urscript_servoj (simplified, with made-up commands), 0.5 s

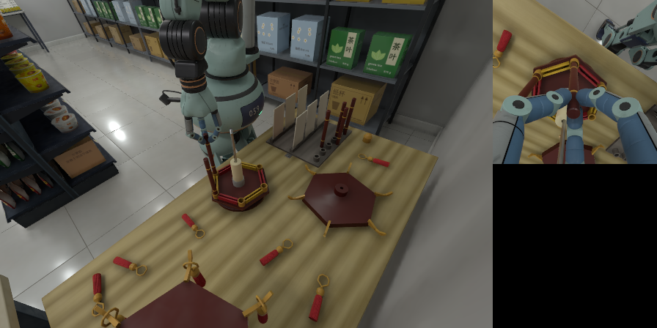R joints 63 19 140 8 19 -155, 130 -286 187, -2 -1 -100, 9 100 -1, 7, tips 0 -13 146, 9 5 146, -10 6 146. Torso joints 318. Base. Camera 544 -612 562, -47 55 -69, 81 59 -8
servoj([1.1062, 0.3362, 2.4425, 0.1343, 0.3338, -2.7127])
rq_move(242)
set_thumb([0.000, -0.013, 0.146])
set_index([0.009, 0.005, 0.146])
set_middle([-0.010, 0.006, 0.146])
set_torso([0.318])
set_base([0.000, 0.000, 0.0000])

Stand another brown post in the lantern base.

servoj([1.1035, 0.3738, 2.4423, 0.1502, 0.2969, -2.7269])
rq_move(255)
set_thumb([0.000, 0.001, 0.138])
set_index([-0.007, -0.005, 0.136])
set_middle([0.004, -0.003, 0.136])
